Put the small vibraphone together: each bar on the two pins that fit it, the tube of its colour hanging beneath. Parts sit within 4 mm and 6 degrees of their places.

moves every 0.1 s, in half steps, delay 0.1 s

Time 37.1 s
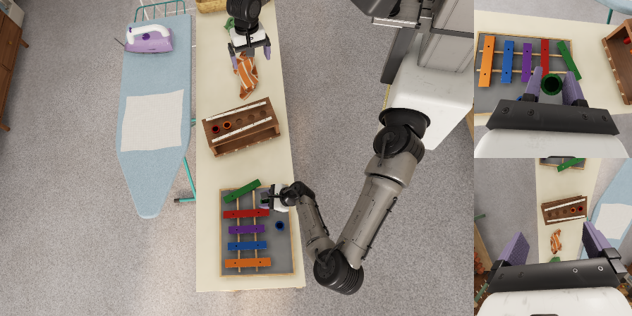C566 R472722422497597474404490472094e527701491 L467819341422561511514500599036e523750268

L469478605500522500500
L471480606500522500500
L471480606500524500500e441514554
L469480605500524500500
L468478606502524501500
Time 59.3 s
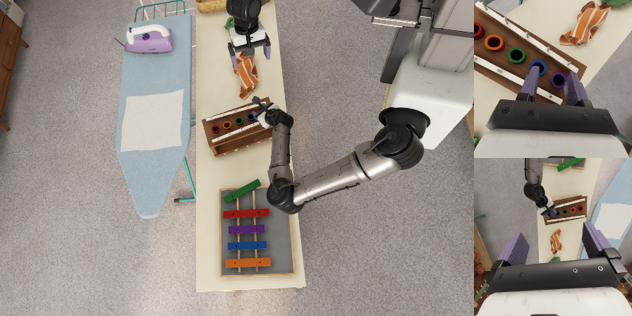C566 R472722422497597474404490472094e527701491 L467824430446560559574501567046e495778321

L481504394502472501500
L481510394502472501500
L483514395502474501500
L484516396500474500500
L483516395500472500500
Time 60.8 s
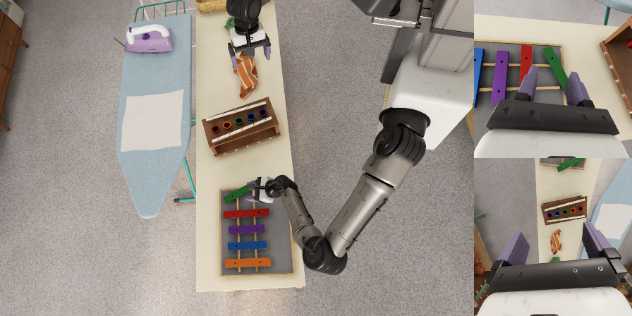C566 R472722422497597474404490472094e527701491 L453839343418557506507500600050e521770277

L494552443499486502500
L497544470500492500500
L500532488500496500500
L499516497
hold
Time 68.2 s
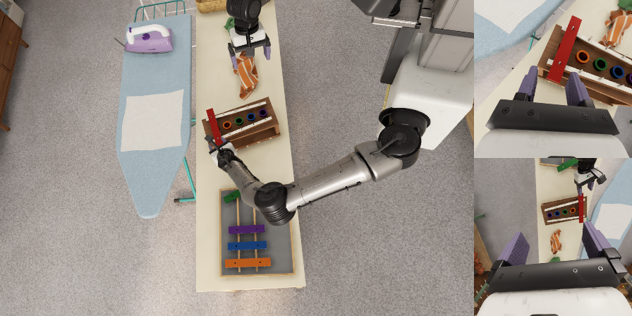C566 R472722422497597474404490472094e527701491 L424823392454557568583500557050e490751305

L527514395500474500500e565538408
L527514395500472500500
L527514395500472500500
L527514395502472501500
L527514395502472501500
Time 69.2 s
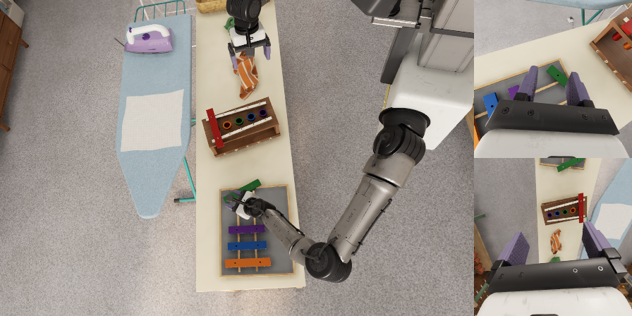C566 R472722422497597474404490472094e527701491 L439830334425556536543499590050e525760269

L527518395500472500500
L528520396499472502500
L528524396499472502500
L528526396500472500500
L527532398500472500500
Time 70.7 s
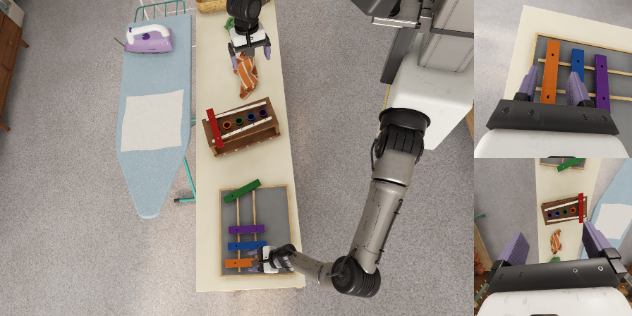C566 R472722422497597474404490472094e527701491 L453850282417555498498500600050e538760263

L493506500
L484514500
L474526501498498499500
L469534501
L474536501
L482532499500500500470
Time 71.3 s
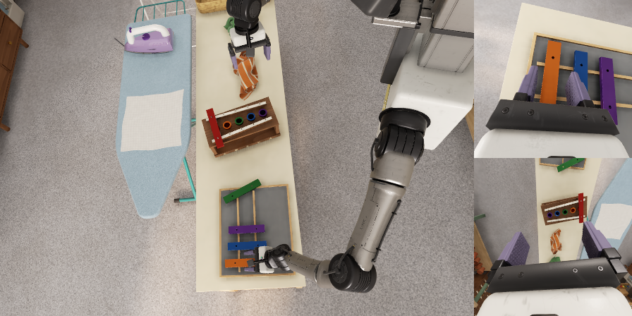C566 R472722422497597474404490472094e527701491 L447857282417556497497500600050e536769268

L492522498
L498514499
hold
hold
hold
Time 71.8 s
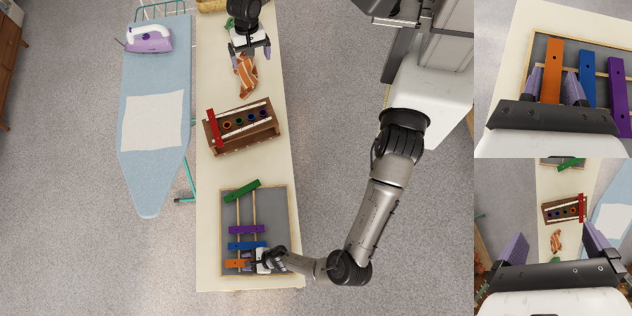C566 R472722422497597474404490472094e527701491 L446861282417556497497500600032e536773270

hold
hold
hold
L500488500
L501472503
L496450519500504500500
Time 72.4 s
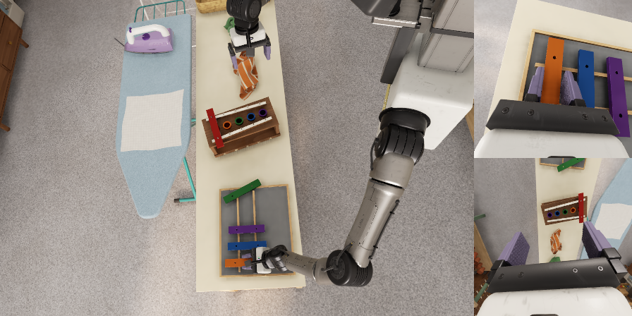C566 R472722422497597474404490472094e527701491 L446858282417556497497500600031e536771269

L493436540500510500500
L489436570500518500500
L488444592500524500500
L486452603500526500500
L484458607500528500500
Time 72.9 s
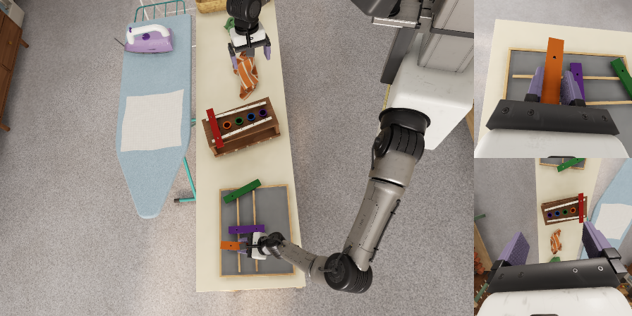C566 R472722422497597474404490472094e527701491 L443843302418556511514501599031e532761266

L485462609502528501500
L486466612502528501500
L486470612500528500500
L486472612500528500500
L487474610500528500500
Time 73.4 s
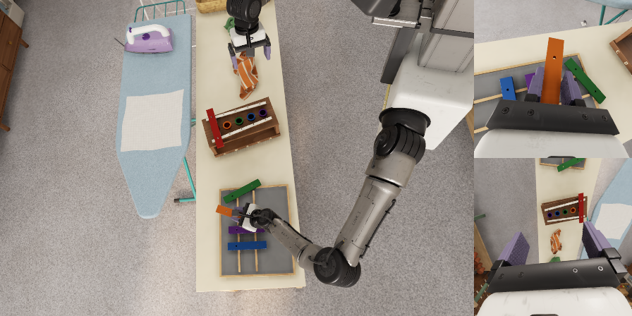C566 R472722422497597474404490472094e527701491 L439834332424556532539501592031e524762271

L488476611500530500500
L487476613500530500500
L486476612500528500500
L487476610500528500500
L488478609500528500500
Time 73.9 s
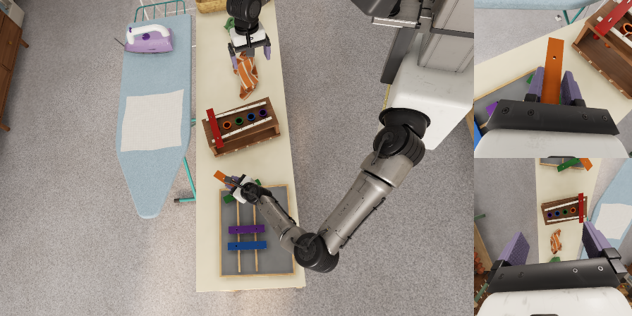C566 R472722422497597474404490472094e527701491 L436827363435556552563501578031e510762282

L488478611501528498500
L488478611501528498500
L488478611500528500500
L488480611500528500500
L488480611500528500500
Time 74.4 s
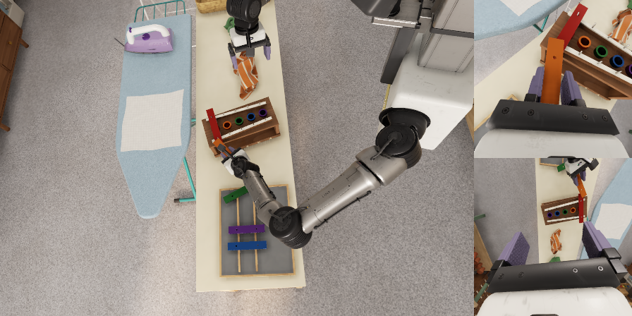C566 R472722422497597474404490472094e527701491 L433822394452556567581500558031e492755302

L488482611500530500500
L488488611500530500500
L489494610500528500500
L491506599500524500500
L494518582500520500500
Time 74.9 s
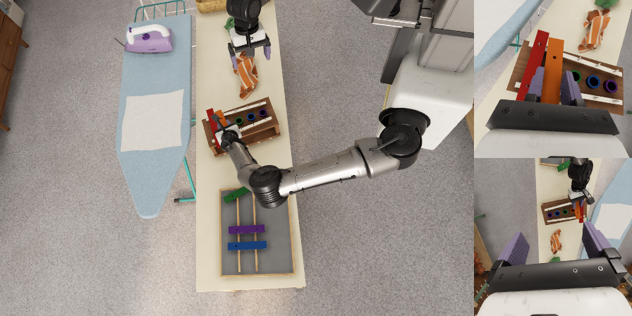C566 R472722422497597474404490472094e527701491 L430820423471556578594500535031e480746332

L496524551500512500500
L500524521500506500500
L501516503
L500506500
hold
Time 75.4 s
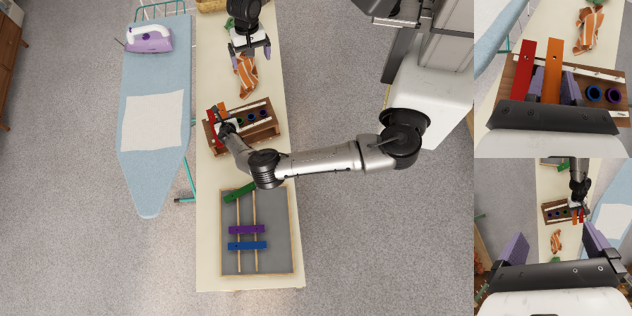C566 R472722422497597474404490472094e527701491 L429825430476556579596500529031e480750342

hold
L499506497
L498512496
L499516497
L500514500
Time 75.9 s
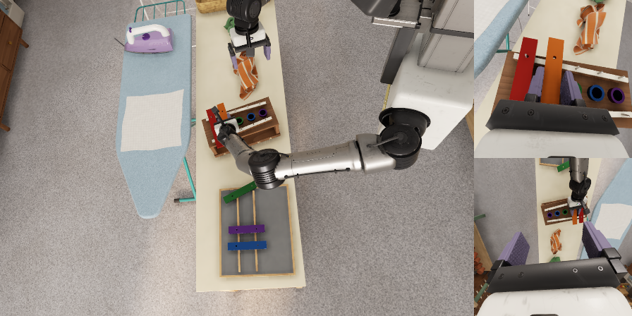C566 R472722422497597474404490472094e527701491 L429827430476556579596500529031e480752342

L500516500
L500518500502500501510
L500516500
L500512500
hold
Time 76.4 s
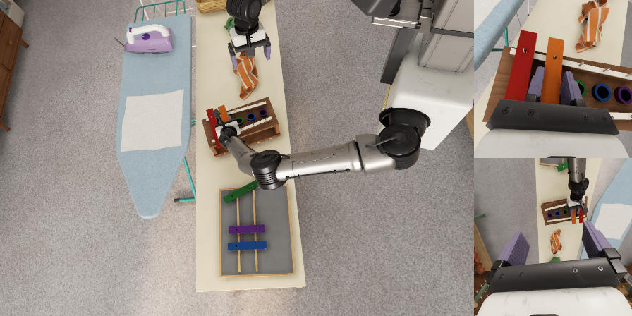C566 R472722422497597474404490472094e527701491 L429831430476555580596500529040e481756343

L500502500
hold
hold
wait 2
L500488500
L500476500
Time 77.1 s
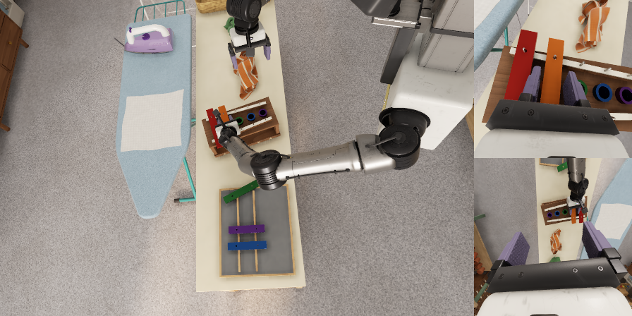C566 R472722422497597474404490472094e527701491 L429831430476555580596500529041e481755343

L500458496499496502500
L502450489497492501500
L503458479500484500500
L505474468501476498509
L511490458501470498500
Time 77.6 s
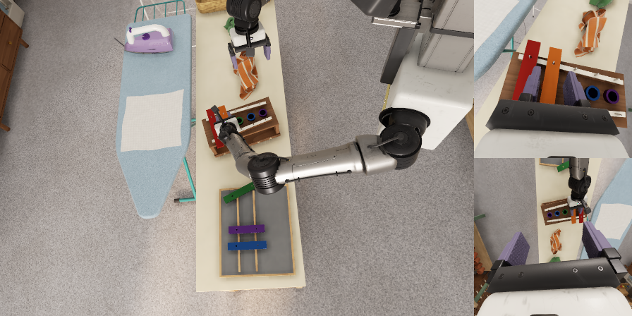C566 R472722422497597474405490472094e527701491 L429821427468555577593501537041e481749332

L511496453500466500500
L510504450500464500500e530556432
L509506452500462500500e534560441
L510510450500462500500e534556453
L510510450500464500500e532546461
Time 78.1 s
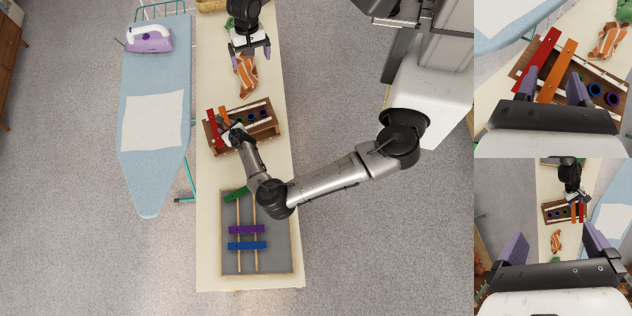C566 R472722422497597474404490472094e527701491 L433821414445556562575500566050e489762316

L510512450500464500500
L510514450500464500500
L510516450500464500500
L510516450500464500500
L513514450500464500500
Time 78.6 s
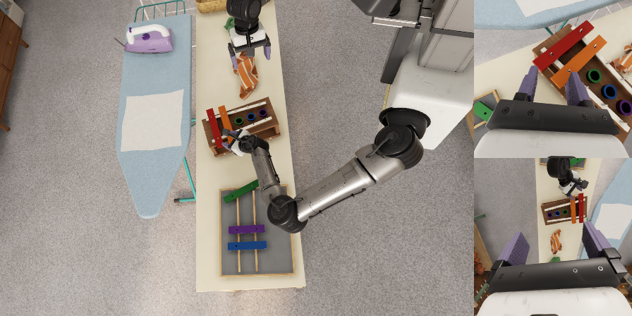C566 R472722422497597474404490472094e527701491 L435824400428556540549500587050e495771308

L514514448500462500500
L513516450500462500500
L515516451500464500500
L513516450500464500500
L514518448498464499500
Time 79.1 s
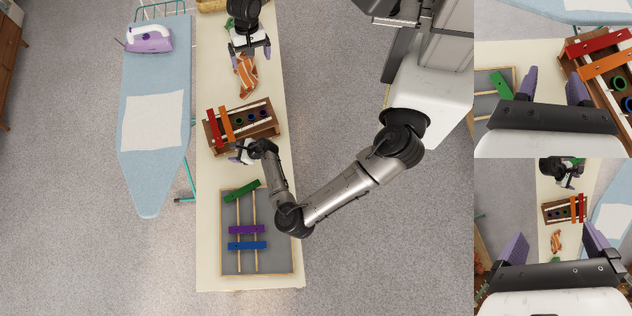C566 R472722422497597474404490472094e527701491 L439828386418556513516500599050e500776305

L516520449498464499500
L515520451500464500500
L515524451499462502500
L516528449499462502500
L516534449499464502500
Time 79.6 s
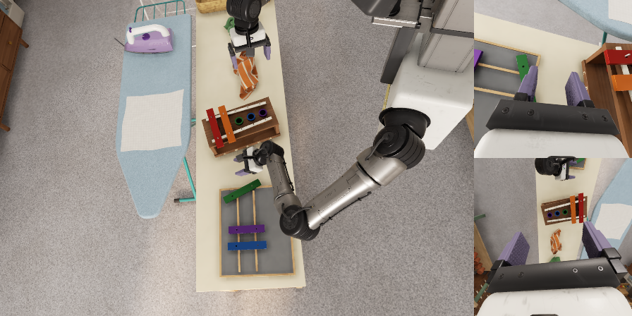C566 R472722422497597474404490472094e527701491 L443834372419556484481500598050e504782305

L516542449499466502500
L514552457501470503500
L512558468500476504500
L508548482498486503500
L504532493499494502500
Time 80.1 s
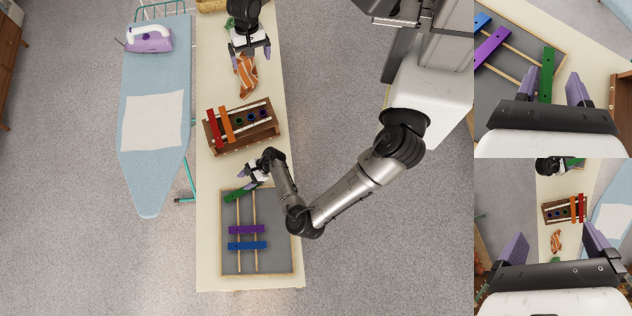C566 R472722422497597474404490472094e527701491 L447847360425554462455500589050e508789308

L498514499
L500504500
hold
hold
L495506497
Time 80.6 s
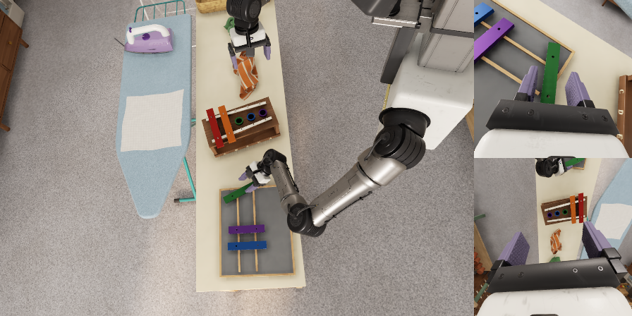C566 R472722422497597474404490472094e527701491 L447850360425554461454499589050e509790309

L487514495
L478526490503500499500
L471536486
L477536489
L487530495500502500470
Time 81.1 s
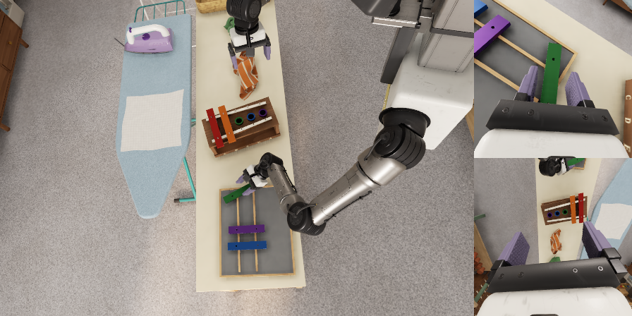C566 R472722422497597474404490472094e527701491 L442857357425554462454499589050e509792312

L495522497
L498514499
hold
hold
L500500500
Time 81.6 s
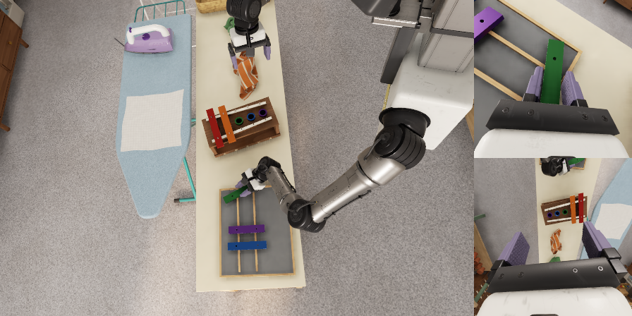C566 R472722422497597474404490472094e527701491 L441861357425554462454499589032e509793313

hold
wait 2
L500490500
L500474500
L498450503500502500500e487474479
L497430510500506500500
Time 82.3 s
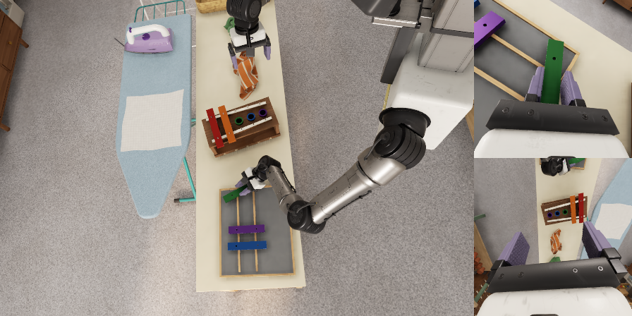C566 R472722422497597474404490472094e527701491 L441855357425554463455499589031e508790311

L497416526500516500500
L497416540501526498500
L496428551500532500500
L496444555500536500500
L497456556500536500500
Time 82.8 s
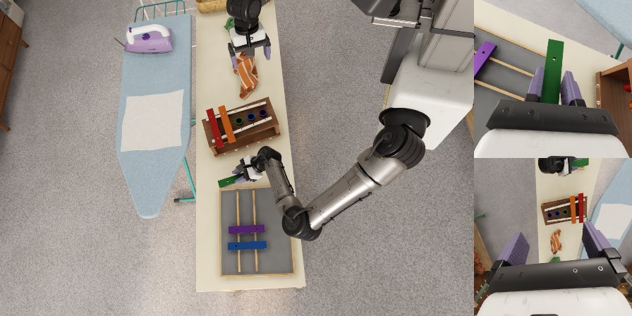C566 R472722422497597474404490472094e527701491 L440835368418555483478499598031e504781304

L498464555500536500500
L500470556500536500500
L500474556500536500500
L500478556500536500500
L498482555500536500500
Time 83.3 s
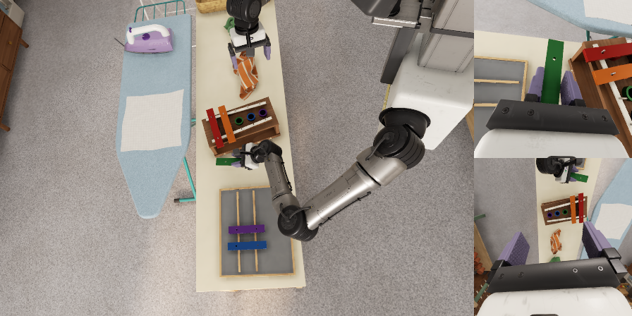C566 R472722422497597474404490472094e527701491 L440827384417555511512499599031e501776304

L500484556500536500500
L500484556500536500500
L502486557498536499500
L503488555498536499500
L501490554500536500500
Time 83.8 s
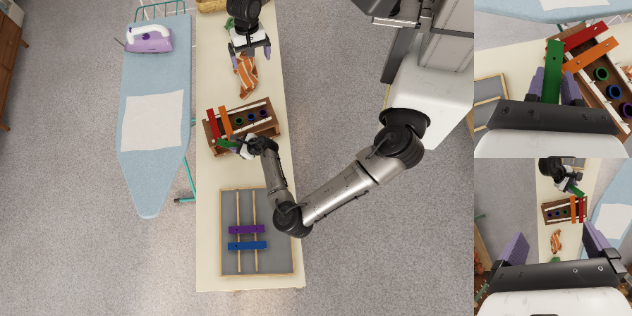C566 R472722422497597474404490472094e527701491 L440823399426556537545500589031e497772307

L503492555501536498500
L503490555500536500500
L503492555500536500500
L503494555498536499500
L504494553498536499500
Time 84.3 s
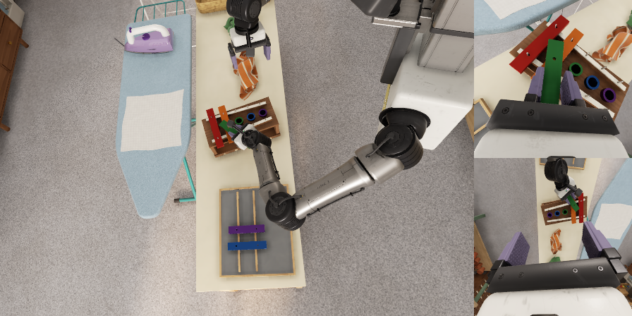C566 R472722422497597474404490472094e527701491 L441822414443556560572500569031e491766314

L504492553500536500500
L505494551500536500500
L504496553500536500500
L503498550500534500500
L503504543498530499500
